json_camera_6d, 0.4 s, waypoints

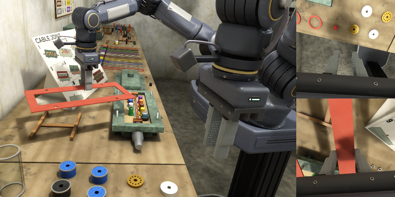R -219 -50 848, -10 92 38, -52 -38 77, 37. L 112 77 396, -10 92 38, -24 -39 89, 26. Base. Camera 427, 9 -92 -38
{"right": {"position": [-0.219, -0.050, 0.848], "rotation": [-0.851, 0.124, -0.511, -0.517, -0.375, 0.770], "gripper": 0.037}, "left": {"position": [0.112, 0.077, 0.396], "rotation": [-0.967, 0.001, -0.257, -0.237, -0.392, 0.889], "gripper": 0.026}, "base": [0.000, 0.000, 0.000]}

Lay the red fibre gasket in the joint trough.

{"right": {"position": [-0.172, -0.051, 0.866], "rotation": [-0.541, 0.270, -0.796, -0.836, -0.276, 0.474], "gripper": 0.031}, "left": {"position": [0.112, 0.077, 0.396], "rotation": [-0.966, 0.001, -0.257, -0.237, -0.391, 0.889], "gripper": 0.026}, "base": [0.000, 0.000, 0.000]}
